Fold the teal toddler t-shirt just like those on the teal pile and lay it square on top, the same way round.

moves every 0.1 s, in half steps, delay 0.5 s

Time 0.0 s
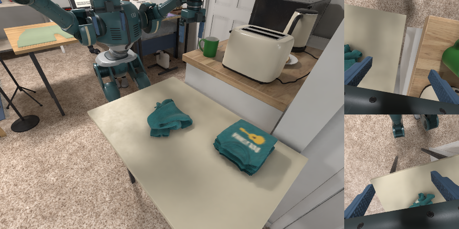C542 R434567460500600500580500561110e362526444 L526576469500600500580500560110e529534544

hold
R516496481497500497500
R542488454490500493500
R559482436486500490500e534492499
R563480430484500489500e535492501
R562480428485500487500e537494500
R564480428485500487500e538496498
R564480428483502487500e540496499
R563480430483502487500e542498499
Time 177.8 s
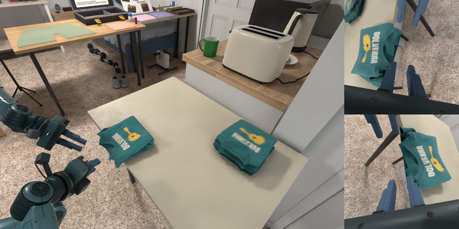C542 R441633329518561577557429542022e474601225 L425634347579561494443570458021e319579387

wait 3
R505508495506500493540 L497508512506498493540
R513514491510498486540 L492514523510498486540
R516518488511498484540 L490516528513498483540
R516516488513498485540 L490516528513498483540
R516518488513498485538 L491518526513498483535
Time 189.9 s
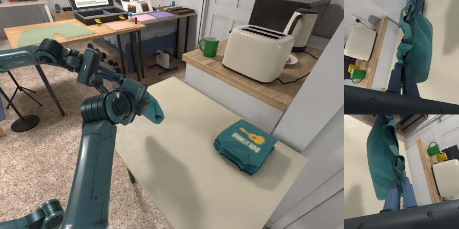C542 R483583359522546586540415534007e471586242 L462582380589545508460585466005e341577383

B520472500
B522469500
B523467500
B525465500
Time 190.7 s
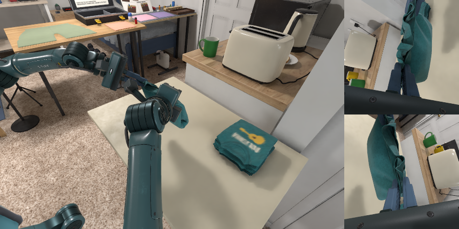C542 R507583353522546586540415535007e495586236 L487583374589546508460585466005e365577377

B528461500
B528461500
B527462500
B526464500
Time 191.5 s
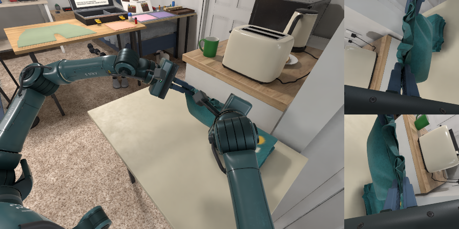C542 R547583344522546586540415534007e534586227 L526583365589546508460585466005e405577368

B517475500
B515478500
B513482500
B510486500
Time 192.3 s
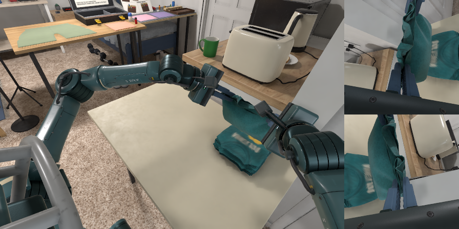C542 R575583337522546586540415534007e563586220 L554583358589546508460585466005e433577361

hold
hold
hold
hold
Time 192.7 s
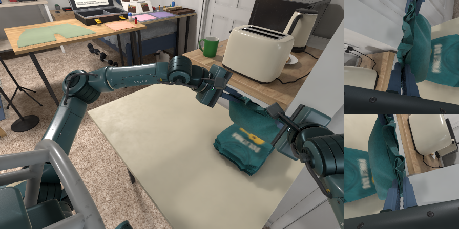C542 R578583336522546586540415534007e566586219 L558583357589546508460585466005e436577360

hold
hold
hold
hold
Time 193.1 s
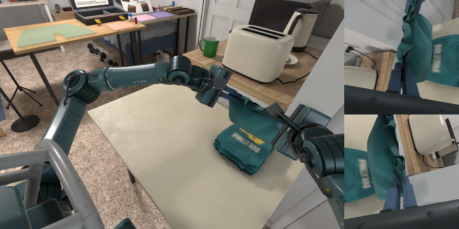C542 R578583336522546586540415534007e566586219 L558583357589546508460585466005e436577360

R509502511 L510502509
R521504520499498502500 L519504520499498502500
R526506526 L524506525498498501500
R524504525498498501500 L523506523498498501500
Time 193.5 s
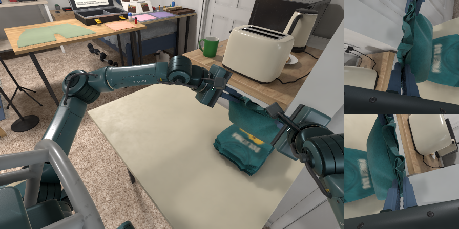C542 R578583336522546586540415534007e566586219 L558583357589546508460585466005e436577360

R522504525498496501500 L520504524
R524506525 L521504522499496502500
R524506525499498502500 L522504525
R524504525499498502500 L523504523498496499500
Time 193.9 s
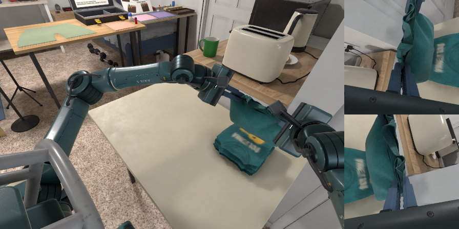C542 R582583339521546586541416535007e566587223 L561583361588546509459584465005e440578360

R524504525498498501500 L522506525
R523506523 L521506522499498502500
R517514519 L516512519499498502500
R513520514 L513520512
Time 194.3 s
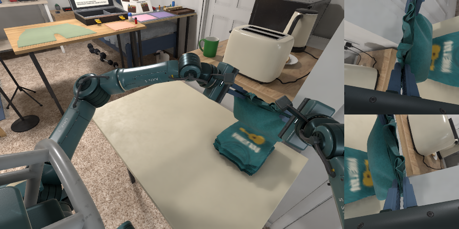C542 R587584345518547586541416537007e564589230 L566584365588547510459584464005e445579358

R509522511 L509524511
R510524509500500500500 L509524511
R510526509 L509524511
R509524507 L508522508
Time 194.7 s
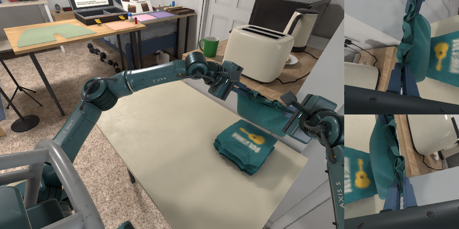C542 R591586350517548586541417538007e562590237 L570586370587548511459583462005e450581357

R497518497 L497520495
R486516484 L484518483501500498500
R480514476502500499500 L477512477
R478514475 L477514477
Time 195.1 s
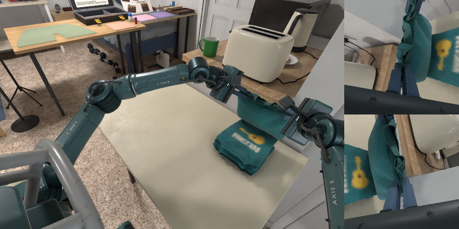C542 R593591352517548586541417538007e563593238 L572591372587548511459583462005e452584358

R479516478 L479516478500500500500
R479514480 L479514478502500499500e472486503
R481516480501498498500 L483516481
R484518481 L484518483
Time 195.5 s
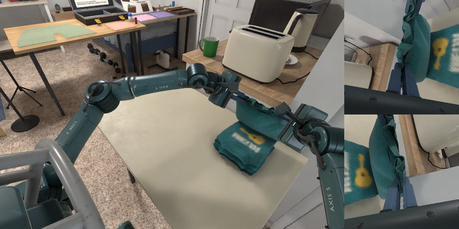C542 R591595350518547586540417537007e565594233 L570595370588547511460584462005e448585360

R485520486501500498500 L486520484500500500500
R485518486 L486518484501500498500
R486518484502500499500 L485518486502500499500
R485520486e505502474 L485520486502500499500
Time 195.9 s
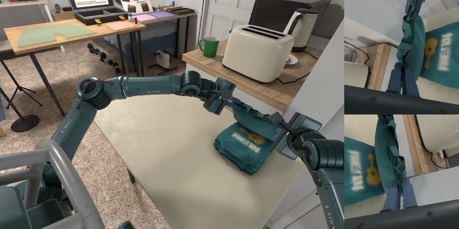C542 R587598345518546587539416537007e567596226 L566598365588546512461584463005e442582361

R485520486 L486520484
R485518486501500498500 L486520484501500498500
R488524484501500498500 L488524484
R487530486502500499500 L489530487502500499500
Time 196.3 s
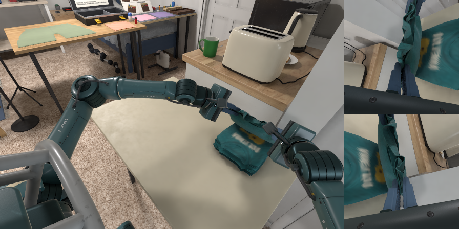C542 R584602342518545587538415536007e569597221 L562602362588545512462585464005e439582362

R489532489502500499500 L489532489502500499500
R489532489501498498500 L489532489503500497500
R489532487501500498500 L489532487
R489530489502500499500 L489530489501500498500
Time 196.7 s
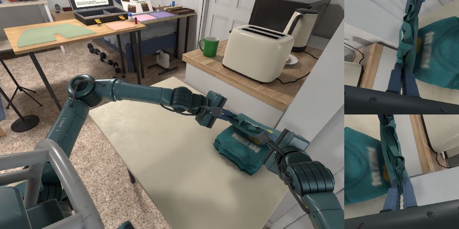C542 R581607339519544588537414535007e570598217 L560607359589544513463586465005e436582363

R491520493 L491518493501500498500
hold
R500500500
hold
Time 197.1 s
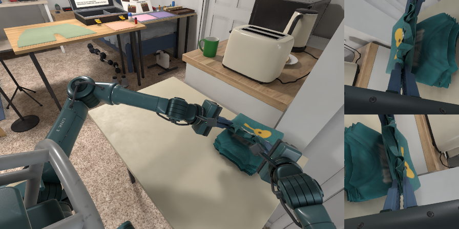C542 R578613336519543588536413534007e571601213 L557614356590542513464587466005e434586365

hold
hold
R500502500501500498500 L500502500
R498506499 L501508498
R499510498 L501512498
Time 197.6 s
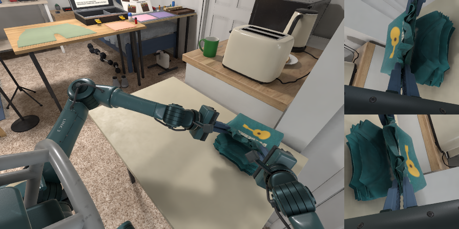C542 R577616335519542589536413533007e571603212 L556616355590541513465587467005e433587366

R499512498 L498512499e500500500
R498512499 L498510499502500499500
R498512499501500498500 L498510499
R500512500 L498512499
R501512498 L498510499
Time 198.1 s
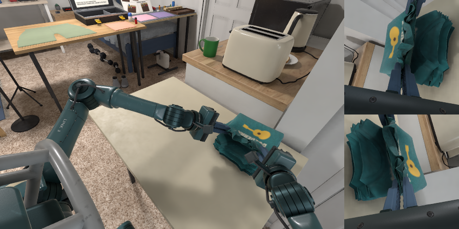C542 R577617335520541589535412533007e571603212 L556617355590541513465587467005e433588366

R499510498 L501510498
R498512499 L501512498
R500514500500500500500 L499514498
R500514500 L498512499
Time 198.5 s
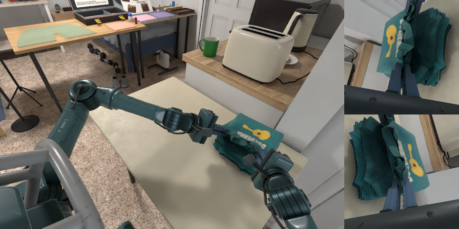C542 R577620335520541589534412533007e572605211 L556620355590541514465588468005e433589366

R502500501 L502496501
hold
L502496501
hold
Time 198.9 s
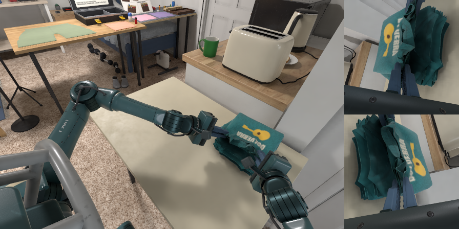C542 R576621334520540589534412532007e572606211 L555622354590541514465588468005e433591367

hold
hold
R502498501500500500527 L501496502500500500529
R503494503 L503492505
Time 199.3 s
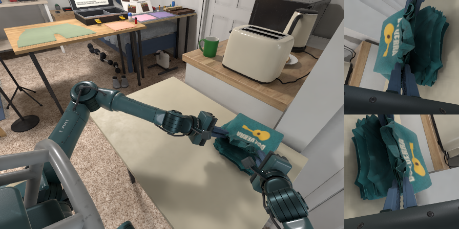C542 R577621334520540589534412532007e572606211 L556621354590541514465588468005e433591367

R505492504 L505490504
R503494503 L505490504501498498500
R503496503 L505490505
R503494503 L503490505
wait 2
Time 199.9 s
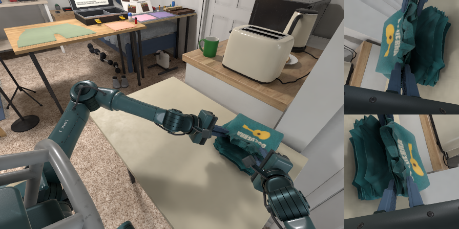C542 R577619335520540589534411532029e572605211 L556620355590541514465588468005e434590366

R495500495 L495500496
R493500488 L490502493
R492500485 L486500492
R492500485 L486502492
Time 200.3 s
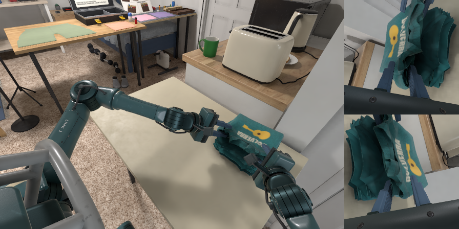C542 R578618335520541589534412532034e571604212 L557618356591540515466588468034e434589366

R490502485 L486500490
R492502485 L486500492
R492502485 L486500492
R492502485 L486502492
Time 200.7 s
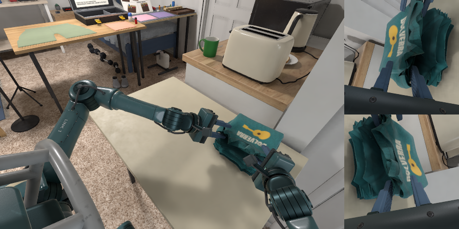C542 R577618334520540589534412532034e572605210 L555618355591540515466588468034e432590367

R490502485 L486502490
R492502483 L484502491
R490500476 L477500492
R490500470 L472498490e475494499
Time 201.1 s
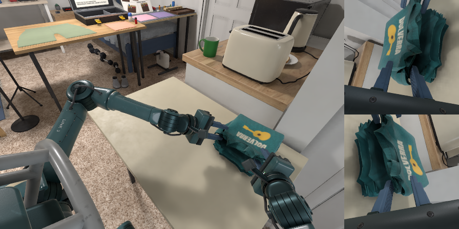C542 R575618330520540589534412532034e572605207 L552618353591540515466588468034e430590367

R489500466 L470498489
R487498465 L468498489
R488496468 L468498489
R490498470 L470498489
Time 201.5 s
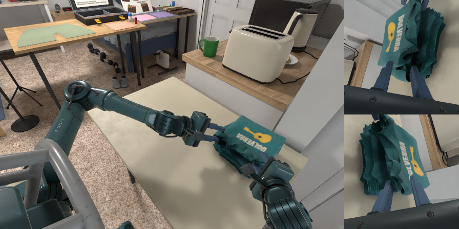C542 R573618327520540589534412532034e572606204 L548619351591540515466588468034e427591368

R493500481e497494482 L481500495
R498500493
hold
hold
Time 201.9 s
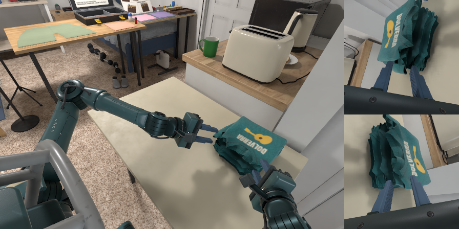C542 R570618319520540589534412532034e571606197 L541618349591540515466588468034e421590368

R497484489489506509540 L486486504492500512540
R494466478478510519540 L471468508485498525540
R492456471473510522540 L462456508482498528540
R493460471473510522537 L463462506481498530532
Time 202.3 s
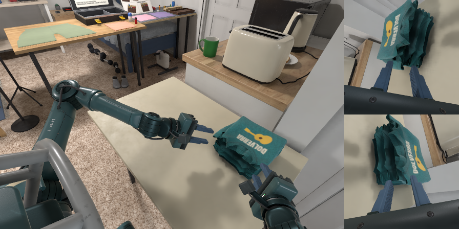C542 R569618317520540589534412532034e570605194 L539618348591540515466588468034e419591368

R491460473473512522500 L463460506481498532500e490468483
R490462475474510520540 L464460502483500531540
R492468483475494508540 L478468496495510526535
R493476496479478494500 L494478492507524521500
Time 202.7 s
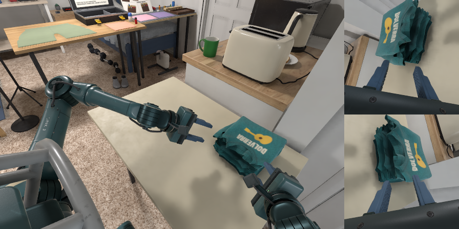C542 R568613313520553582545420541052e570600195 L534613350584553512455580460057e415584365

R494480500480470488500 L504482495514530518500
R496480501481468486500 L504480495516532517500
R496480501481468486500 L504478495516532517500
R496480501481470486500e491474531 L504480495516530517500
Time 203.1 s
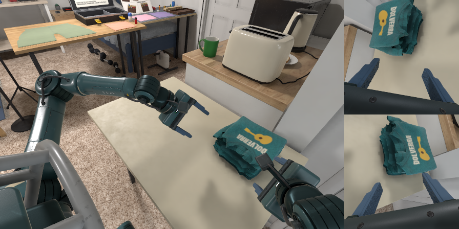C542 R567605308515570570555435553088e568592200 L527604351571570505439565455093e415579363

R494478500481470486500 L503482497516530517500
R494478498481470486500 L501480496516530517500
R496480499481470486500 L501480496514530516500
R498480499481470486500 L502478494516532517500
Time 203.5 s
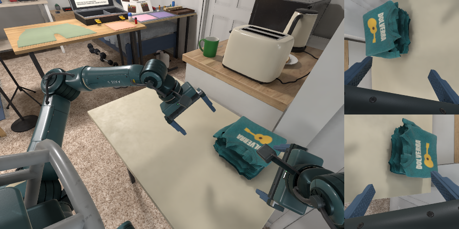C542 R565600308507579561535440572110e567589206 L527600349561579498423559477110e421577362

R496480501483470487500 L501478496516532517500
R496480499482470489500 L503480497516530517500
R496478499481470486500 L503480497514530516500
R496478499481468486500 L503478497516530517500
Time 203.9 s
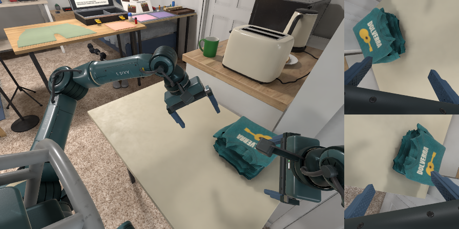C542 R564596308503586551511449585110e565583213 L528596348550586495414550502110e429574359

R498478499481470486500 L501478498517530515500
R499478498481470486500 L501478498517530515500
R498478499481470486500 L500478500516530517500
R498480499481470486500e466470534 L502478499516530517500
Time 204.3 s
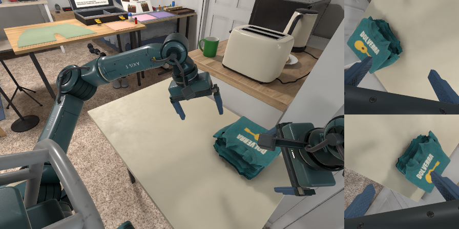C542 R564591307501592539487461591110e562579221 L528591347538592495412538528110e438570355

R499478498481470486500e459460528 L502478499516530517500e540482459
R499476498481468486500e455458527 L502478499516530517500e538482459
R498476499481468486500e455462529 L502476499516532517500
R500478500483472487500e458472530 L502480501514530516500
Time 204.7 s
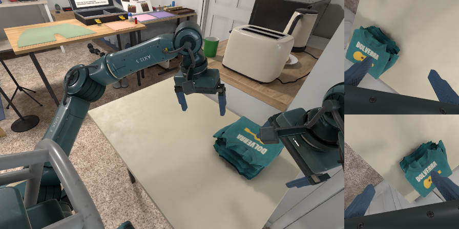C542 R563587307502597526463477590110e557574230 L528587347526597499417523551110e446567349

R501486498490484493500e474486520 L500488500509518511500
R500496500497494497500
hold
R500500500
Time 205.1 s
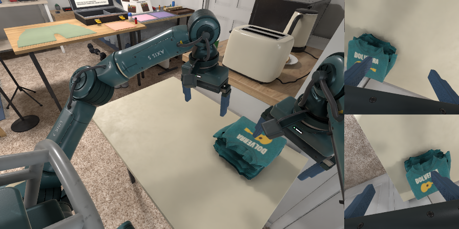C542 R563582307507599513441494580110e548566236 L529582347514599506430506571110e455564341

Re508492494 L500500500498498499460e493490510
L501508504492486500460
L502518509485474500460
L503524513484470500460
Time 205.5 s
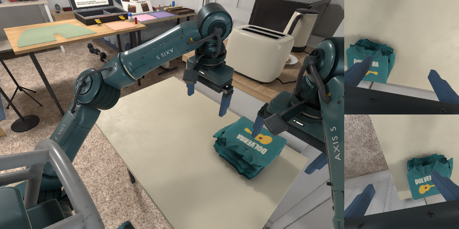C542 R563580307510599509435500576110e544564239 L529580347510599509436499577110e458563337

L503522511482470499460
L503520511481470501460
L503520511481470501460
L503520511481468501460
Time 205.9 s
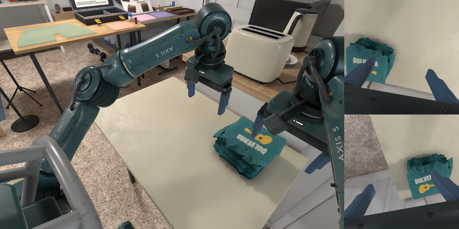C542 R563580307510599510435499576110e545563238 L529582348509599505429503570090e458563339

L501520511482468499460
L503522511484470500460
L503520511483470501464
L506520510481470501500
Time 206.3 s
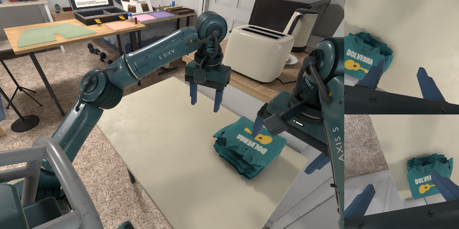C542 R563580307510599509435499576110e545563238 L530586350509599493415511551054e459567342

L505520512481470501500
L503520513482470499500
L505520512482468499500
L503520511481468501500
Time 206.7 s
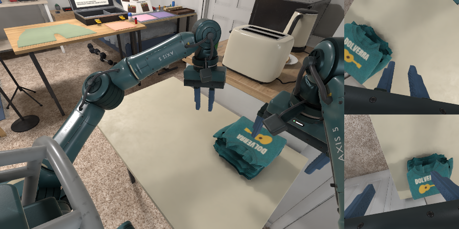C542 R563580307510599510435499576110e545563238 L530591353512598483406516528018e458570346

L505520512483470501500
L505518512484470500500
L505520512482470499500
L505520512481470501500
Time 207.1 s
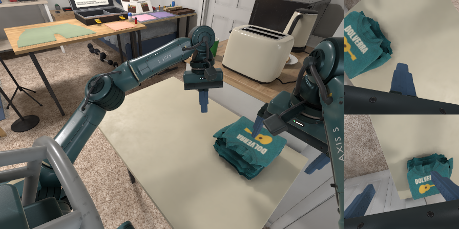C542 R563580307510599510435499576110e545563238 L531595355517595472402518504000e456574350

L507522512482470499500
L511530511479472494500e470520525
L516538511478476488500
L518544511477478485500
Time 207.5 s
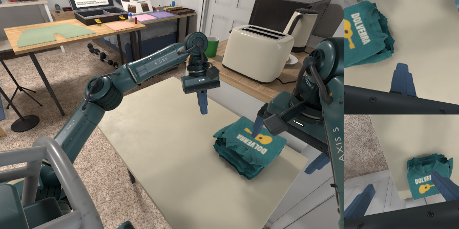C542 R563580307510599510435499576110e545563238 L532599357523591465404517479000e453578354

L520544510475478485500
L520544512475476485500
L520544512478478483500
L520544512478478483500
